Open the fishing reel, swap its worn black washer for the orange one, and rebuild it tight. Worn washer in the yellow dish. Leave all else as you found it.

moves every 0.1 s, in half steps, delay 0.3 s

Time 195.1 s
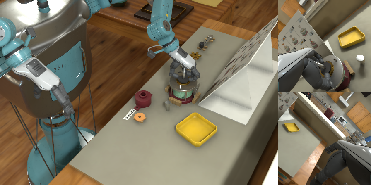C543 R442653408500600500584500445096t515488623i521606624m504606625e363643398 L538711495500600500407500536022t516479606i517427607m506456574e518646576

Lt500498499i501503498m500500497
hold
Lt500497499i500504499m500500497
Lm500500497
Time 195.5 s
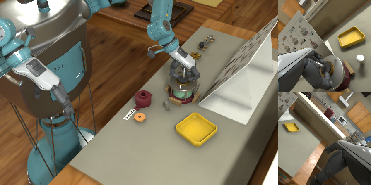C543 R442653408500600500584500445096t515488623i521606624m504606625e363643398 L538710495500600500407500536021t516478606i517428607m506456573e518646576

L500500500t500496499m500500497
L500488500m500500497
L500476500m500500497
L500462500
L500452500m500500497
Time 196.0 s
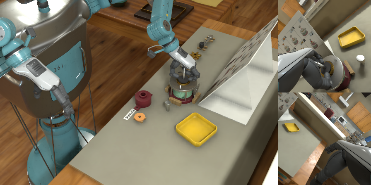C543 R442653408500600500584500445096t515488623i521606624m504606625e363643398 L538710495500600500407500536021t516478606i517429607m506456569e518646576

L500448500e491472507
L500448500
L500450500
L501452496
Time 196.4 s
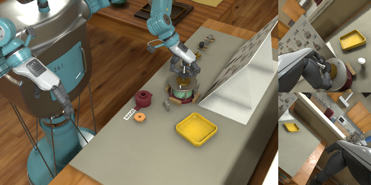C543 R442653408500600500584500445096t515488623i521606624m504606625e363643398 L538702495500600500407500536021t516478606i517429607m506456565e517642577

L505460476500496500500
L506470452500492500500
L510484423500490500500
L515494403500488500500e490490394
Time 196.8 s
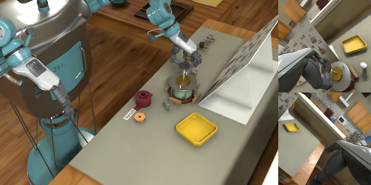C543 R442653408500600500584500445096t515488623i521606624m504606625e363643398 L539691494500600500406500535020t516478606i517429607m506456565e515637575

L516500395500486500500
L516504393500486500500
L516516395500486498500
L515528399498486498500
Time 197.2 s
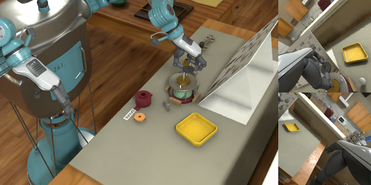C543 R442653408500600500584500445096t515488623i521606624m504606625e363643398 L541688477500600500404499528020t516478606i517429607m506456565e514636555

L514550409498486498500
L512570425498486498500
L509588449498486498500
L506596471498486498500e480574455
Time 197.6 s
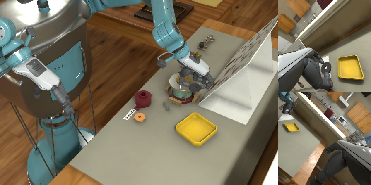C543 R442653408500600500584500445096t515488623i521606624m504606625e363643398 L545692456499600501402499518020t516478606i517429607m506456565e506644530

L504586488498488498500e491568477
L502566498500492498500e495550489
L502536500e499528496
hold
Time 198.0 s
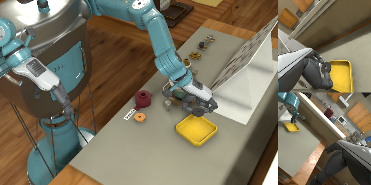C543 R442653408500600500584500445096t515488623i521606624m504606625e363643398 L546711446499600500400499507020t516478606i517429607m506456565e501658519

hold
hold
hold
hold
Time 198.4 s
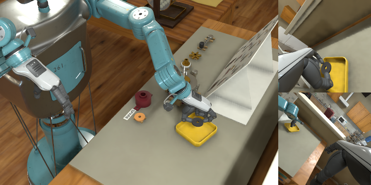C543 R442653408500600500584500445096t515488623i521606624m504606625e363643398 L546717446500600500400500505020t516478606i517429607m506456565e501662518

hold
L498510498498498500500
L497520496
L496530498e499528496
L498534500e498536498
L500536502e498536498
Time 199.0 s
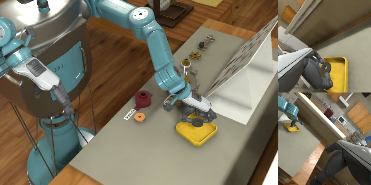C543 R442653408500600500584500445096t515488623i521606624m504606625e363643398 L546719446500600500400500504020t516478606i517429607m506456565e501663518

L500534500e496530498
L500526500e499524496
L500516500e500516498
Le500508500
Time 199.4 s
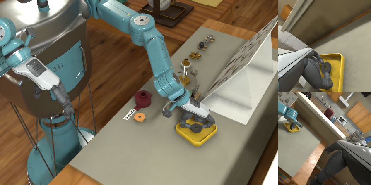C543 R442653408500600500584500445096t515488623i521606624m504606625e363643398 L546726446500600500400500504020t516478606i517429607m506456565e500670517

hold
hold
hold
Lt500498500i500502500m500499500
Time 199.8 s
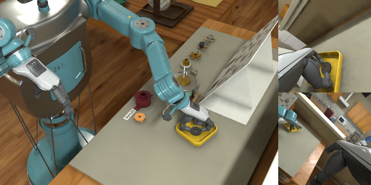C543 R442653408500600500584500445096t515488623i521606624m504606625e363643398 L546728446500600500400500504020t516478606i517429607m506456565e500672517

Lt500499500i500501500m500499500
Lt500501500i500499500m500501500
Lt500502500i500498500m500501500
Lt500503500i500497500
L500498500t499505500i499496500m500500504
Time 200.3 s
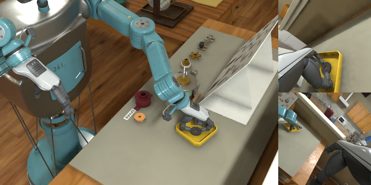C543 R442653408500600500584500445096t515488623i521606624m504606625e363643398 L546728446500600500400500504021t516478607i517429607m506455565e500672517

L500484500t500504500m500500506
L500466500i500498500m500500506
L500450500i500499500m500500505
L498440500i500499500m500500504
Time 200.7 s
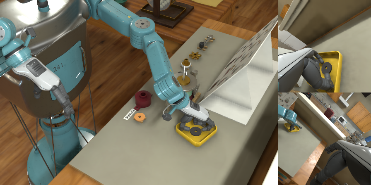C543 R442653408500600500584500445096t515488623i521606624m504606625e363643398 L546728446500600500400500504026t516482606i516425607m506457567e500672518

L488436502500506500500
L470438510502512500500
L443454521502518500500
L415474531500524502500e543480558
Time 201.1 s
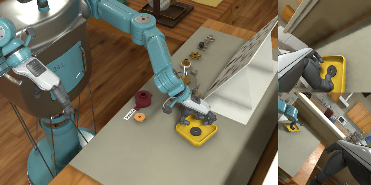C543 R442653408500600500584500445096t515488623i521606624m504606625e363643398 L545717446500600499400500505028t516483607i516423607m506457573e502666519

L398490537500528502500e539486557
L392498540502528502500e528494546
L392502538502528502500e520500535
L392504538502530502500e515500528
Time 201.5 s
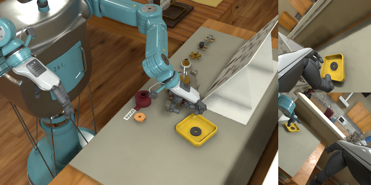C543 R442653408500600500584500445096t515488623i521606624m504606625e363643398 L532708450501600499402501519028t516483607i516423607m506457574e511661531

L394516539502530502500e510506519
L401530536502528502500e506516513
L432548524502524502500e505526509
L466556510502520502500e503530506
